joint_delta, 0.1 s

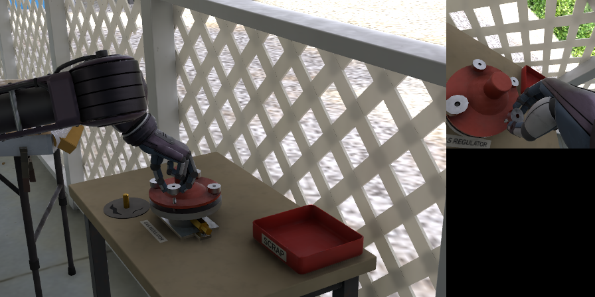R joints 122 61 -133 126 57 -80 109, 457 -282 104, 0 0 -100, 76 -65 0, 19, tips 13 23 104, 20 53 105, 5 54 105, -9 36 47, -18 35 43. Torso joints 625. Base. Camera -300 -1114 613, 68 64 -36, 67 -74 -3

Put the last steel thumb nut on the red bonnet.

R495498500498496503503485t501511497i499494498m501496498r500500500l501499500 B500500500
